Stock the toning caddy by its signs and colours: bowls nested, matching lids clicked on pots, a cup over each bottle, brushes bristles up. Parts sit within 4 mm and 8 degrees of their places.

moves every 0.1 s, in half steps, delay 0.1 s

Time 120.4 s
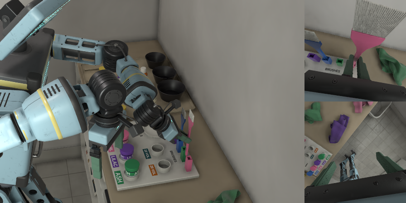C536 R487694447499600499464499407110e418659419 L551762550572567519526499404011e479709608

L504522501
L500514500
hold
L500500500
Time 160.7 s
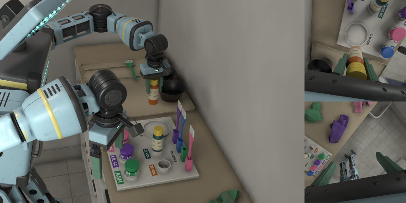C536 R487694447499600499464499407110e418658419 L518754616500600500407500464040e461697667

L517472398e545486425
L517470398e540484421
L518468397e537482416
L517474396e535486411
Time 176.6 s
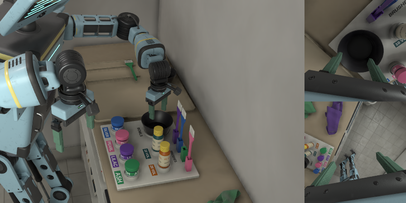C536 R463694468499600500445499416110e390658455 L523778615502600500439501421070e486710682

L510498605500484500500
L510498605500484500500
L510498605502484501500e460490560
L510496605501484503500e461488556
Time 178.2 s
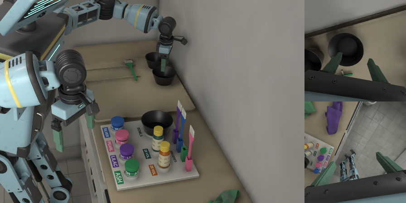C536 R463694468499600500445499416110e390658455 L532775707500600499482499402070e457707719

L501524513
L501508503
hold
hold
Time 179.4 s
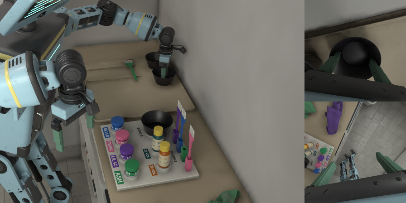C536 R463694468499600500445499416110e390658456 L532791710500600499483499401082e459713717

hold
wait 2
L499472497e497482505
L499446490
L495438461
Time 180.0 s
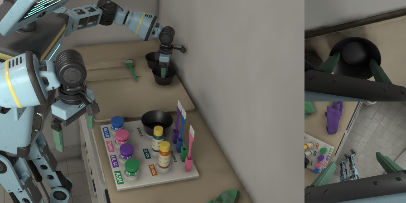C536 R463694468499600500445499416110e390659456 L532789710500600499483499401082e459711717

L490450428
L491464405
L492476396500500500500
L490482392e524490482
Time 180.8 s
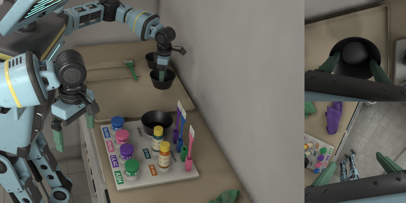C536 R463694468499600500445499416110e390658456 L529774673500600500483500401082e464706714

L492484394e539492459
L490484395
L489482394
L489484394
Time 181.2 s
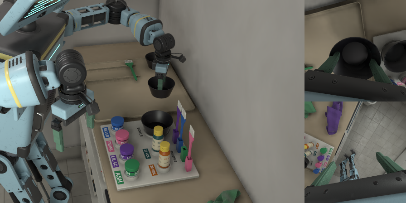C536 R463694468499600500445499416110e390658456 L527770650500600500483500401082e473705705

L490482395
L490482395e540490433
L490484395498500499500e538488429
L489496397e534496427
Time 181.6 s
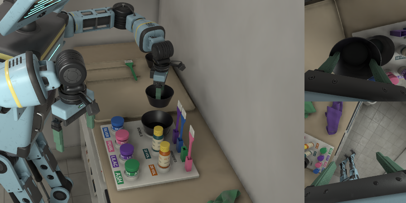C536 R463694468499600500445499416110e390658456 L524767627500600500483500401082e482704691

L490514410
L494532443
L499542480
L500530500
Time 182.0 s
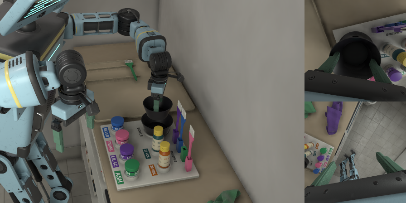C536 R463694468499600500445499416110e390658456 L523769608500600499483499401082e488706677

L499510502
hold
L500500500
hold
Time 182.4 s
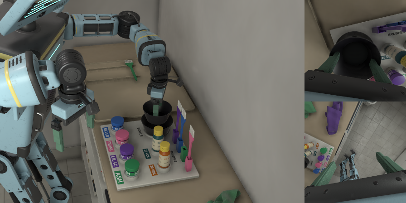C536 R463694468499600500445499416110e390658456 L522773608500600499483499401082e488708677

L502506501
L502524501
L500540500
L500550500
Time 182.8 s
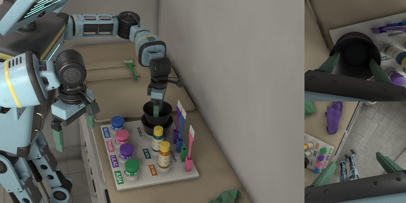C536 R463694468499600500445499416110e390658456 L523775608500600499483499401082e488709677

L502550501
L502544501
L501530498e502508494
L500514500
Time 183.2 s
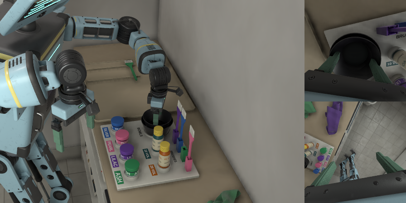C536 R463694468499600500445499416110e390658456 L523786609500600499483499401082e488714676

L500502500
hold
hold
L500502500500500500490
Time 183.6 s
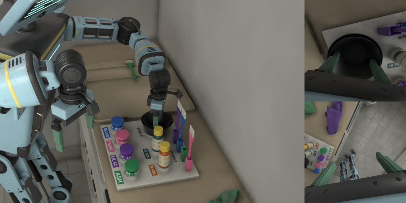C536 R463694468499600500445499416110e390658456 L523787608501600499483499401082e488714675

L500502500500500500490
L500500500500500500495
hold
L500490500
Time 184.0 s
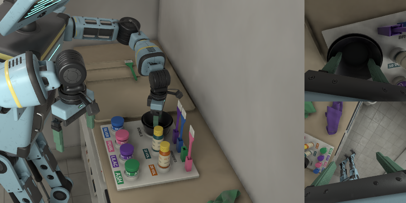C536 R463694468499600500445499416110e390658456 L523788608500600499483499401070e488715675

L500468500
L499448509500500500487
L499448538500498500500
L500462569500496500500
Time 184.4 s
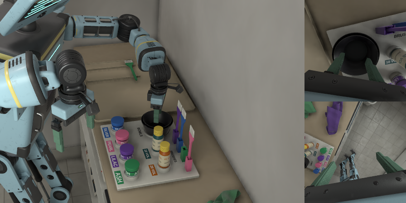C536 R463694468499600500445499416110e390658456 L523780610501600499483499401057e488712677

L498480593500494500500
L499494603500494500500e463488577
L500500605502494501500e457488575
L498498607502494501500e455492571
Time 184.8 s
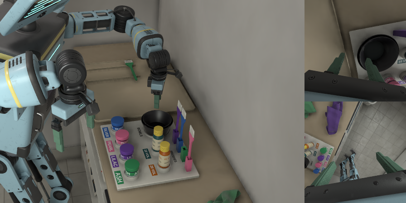C536 R463694469499600500445499416110e390659456 L523776630501600499488499401057e481708692

L498500607502494501500e452494569
L498502607500494500500e449496562
L500498608500496500500e447494558
L500498605500496500500
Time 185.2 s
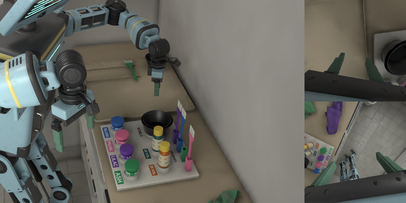C536 R463693468499600500445499416110e390659455 L522776653501600499492499400057e471707707

L498502607502494501500
L500498605500494500500
L498498607500494500500
L500498605502494501500
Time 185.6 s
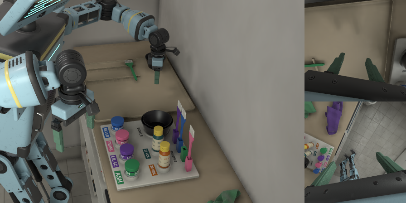C536 R463694468499600500445499416110e390658456 L522776677501600499496499400057e459706717

L498498607502494501500
L500500605500494500500
L500500605500494500500
L500500605500494500500e477492513
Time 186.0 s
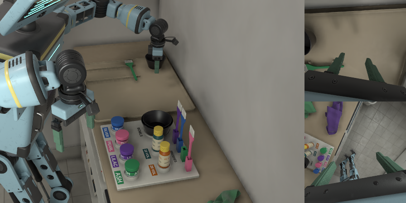C536 R463694468499600500445499416110e390658456 L522775700500600499500499400057e450706723

L498498607500494500500
L498498607503494499500
L498500607502494501500
L500500605500494500500
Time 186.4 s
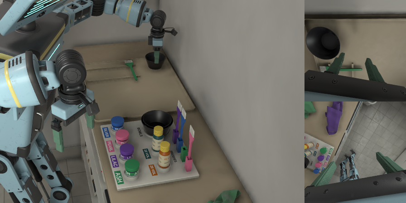C536 R463694468499600500445499416110e390658456 L521775723500600500505500400057e446705726

L500500605501494498500
L499506595503494499500
L498520564
L502530530500498500500
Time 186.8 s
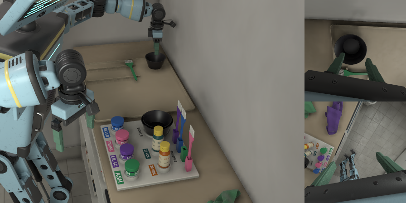C536 R463694468499600500445499416110e390658456 L521776744500600500509500400057e447706725

L502520511
hold
hold
hold
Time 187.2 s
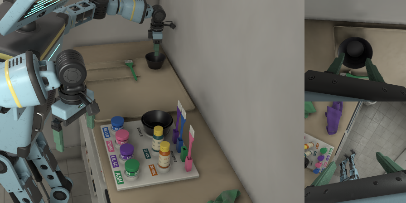C536 R463694468499600500445499416110e390658456 L521779747500600500509500400057e449708724

L501522498
L501546498
L500556500502500501500e516512491
L501548503
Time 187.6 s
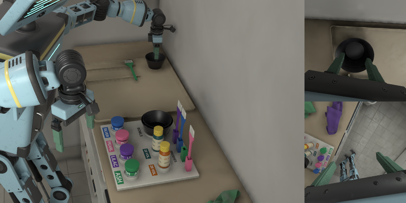C536 R463694468499600500445499416110e390658456 L521786747500600500509500400057e450710723

L502530501
L500512500500500500514
L498502499
L500498500
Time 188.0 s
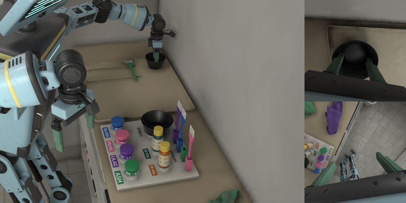C536 R463694468499600500445499416110e390659456 L521791747500600500509500400067e452712722

hold
hold
hold
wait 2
L500474493
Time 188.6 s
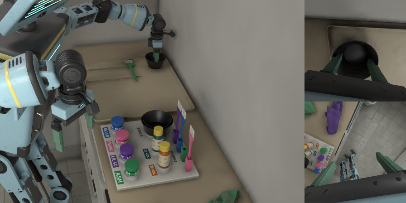C536 R463694468499600500445499416110e390659456 L521791747500600500509501400068e452712722

L499450480
L498450448
L500466416
L502478400
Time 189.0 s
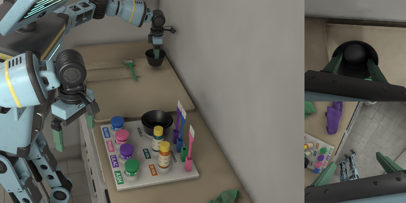C536 R463694468499600500445499416110e390658456 L521783739500600501509501400068e449708724

L500482395
L502484393
L500484395
L500484395e516492491
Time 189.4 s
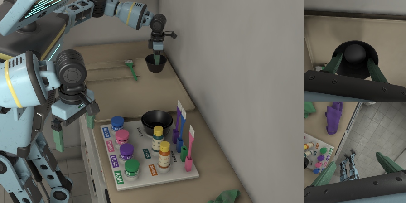C536 R463694468499600500445499416110e390658456 L521779716500600501510501400068e447707726

L502484393e522490488
L502484393
L500488395
L502482396498500499500
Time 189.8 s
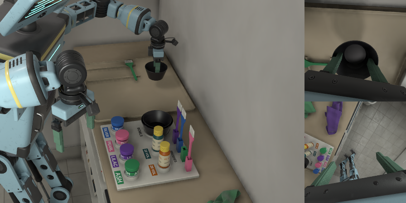C536 R463694468499600500445499416110e390659456 L521776693500600501510501400068e451706723

L500484395
L500484395
L503484394e548492460
L500484395e550490457
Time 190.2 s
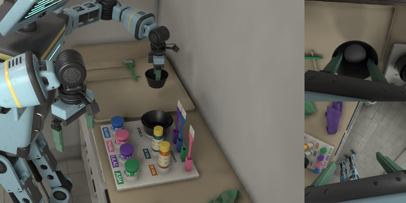C536 R463694468499600500445499416110e390659456 L522772670500600500510500400068e460706717

L500484395e551494452
L499488396e552498448
L503480394
L502484393
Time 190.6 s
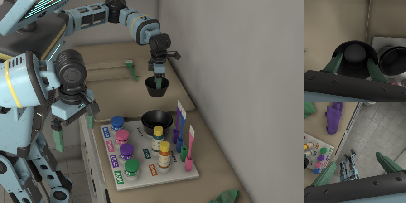C536 R463694468499600500445499416110e390659456 L522768647500600500510500400068e471704707

L500486395500500500500
L500484395
L500486395e542492422
L502500400e536494421
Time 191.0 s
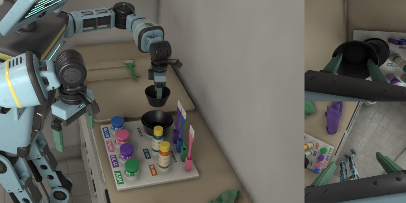C536 R463694468499600500445499416110e390658456 L522765621500600501510501400068e484703687

L502514410
L501532445
L499544480
L500530500
